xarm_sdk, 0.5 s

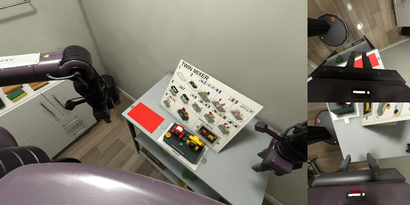R 343 -303 191, 0 0 -100, 90 -44 0, 50. L 341 298 192, 0 0 -100, 81 59 1, 21. Base. Head 17 53. Camera 125 20 692, 57 18 -80, 30 -95 0
right.set_servo_cartesian([343.0, -302.7, 191.1, -179.8, -0.1, 63.8])
right.set_gripper_position(387)
left.set_servo_cartesian([341.3, 297.8, 191.9, 179.7, -0.1, 126.0])
left.set_gripper_position(160)
base.move(0.0, 0.0, 0.0)
head.move(17.4, 53.2)

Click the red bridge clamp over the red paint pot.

right.set_servo_cartesian([342.9, -302.3, 191.3, -179.9, -0.1, 63.8])
left.set_servo_cartesian([341.2, 298.1, 191.8, 179.8, 0.0, 126.0])
base.move(3.4, -20.7, 3.5)
